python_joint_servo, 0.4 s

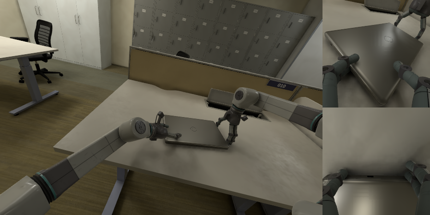R joints 51 110 -52 76 -68 79 0, 415 -732 16, 1 3 -100, -87 50 1, 113, tips 0 -65 145, 12 64 147, -12 64 147. L joints 88 -20 -85 46 -66 30 -126, 542 -453 34, 1 -91 -42, -96 -13 24, 74, tips 0 42 146, 12 -40 147, -12 -58 144. Torso joints 123. Camera 238 -62 454, 62 -59 -52, -59 -79 18
right.servo_j([0.889, 1.919, -0.905, 1.330, -1.183, 1.378, -0.003])
right.gripper.move(0.113)
right.move_thumb(0.000, -0.065, 0.145)
right.move_index(0.012, 0.064, 0.147)
right.move_middle(-0.012, 0.064, 0.147)
left.servo_j([1.543, -0.353, -1.489, 0.801, -1.149, 0.525, -2.192])
left.gripper.move(0.074)
left.move_thumb(0.000, 0.042, 0.146)
left.move_index(0.012, -0.040, 0.147)
left.move_middle(-0.012, -0.058, 0.144)
torso.move(0.123)

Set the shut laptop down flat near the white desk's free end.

right.servo_j([0.967, 1.913, -1.007, 1.284, -0.998, 1.376, -0.144])
right.gripper.move(0.112)
right.move_thumb(0.000, -0.066, 0.145)
right.move_middle(-0.012, 0.063, 0.147)
left.servo_j([1.519, -0.389, -1.454, 0.761, -1.112, 0.573, -2.269])
left.gripper.move(0.058)
left.move_index(0.012, -0.041, 0.147)
left.move_middle(-0.012, -0.013, 0.144)
